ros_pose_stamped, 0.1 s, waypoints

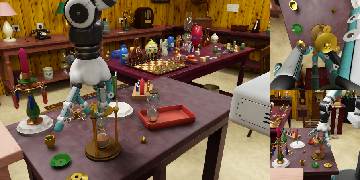R 457 365 160, 3 -5 -100, -80 -60 0, 16, tips 0 -15 147, 113 -37 129, 10 13 147, -9 13 147, -113 -37 129. Camera -24 628 433, 71 -60 -37, -65 -76 0
pose: {position: {x: 0.4568, y: 0.3646, z: 0.1603}, orientation: {x: 0.895, y: -0.445, z: 0.023, w: 0.014}}
gripper: {position: 0.0158}
thumb: {thumb_x: 0.0000, thumb_y: -0.0152, thumb_z: 0.1467}
index: {index_x: 0.1129, index_y: -0.0366, index_z: 0.1290}
middle: {middle_x: 0.0098, middle_y: 0.0133, middle_z: 0.1469}
ring: {ring_x: -0.0092, ring_y: 0.0131, ring_z: 0.1473}
little: {little_x: -0.1129, little_y: -0.0366, little_z: 0.1290}

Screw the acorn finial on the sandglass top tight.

pose: {position: {x: 0.4572, y: 0.3641, z: 0.1602}, orientation: {x: 0.866, y: -0.499, z: 0.026, w: 0.011}}
gripper: {position: 0.0009}
thumb: {thumb_x: 0.0000, thumb_y: -0.0062, thumb_z: 0.1407}
index: {index_x: 0.1069, index_y: -0.0346, index_z: 0.1340}
middle: {middle_x: 0.0028, middle_y: 0.0043, middle_z: 0.1409}
ring: {ring_x: -0.0042, ring_y: 0.0060, ring_z: 0.1413}
little: {little_x: -0.1069, little_y: -0.0346, little_z: 0.1340}
